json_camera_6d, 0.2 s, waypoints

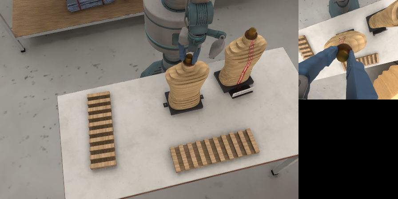R 176 -163 1120, 5 47 88, 93 29 -20, 30. Base. Camera 1283, -5 -48 -88
{"arm": {"position": [0.176, -0.163, 1.120], "rotation": [0.353, -0.832, 0.428, 0.934, 0.291, -0.205], "gripper": 0.030}, "base": [0.000, 0.000, 0.000]}

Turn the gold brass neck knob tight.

{"arm": {"position": [0.176, -0.163, 1.120], "rotation": [0.441, -0.801, 0.405, 0.896, 0.369, -0.245], "gripper": 0.000}, "base": [0.000, 0.000, 0.000]}
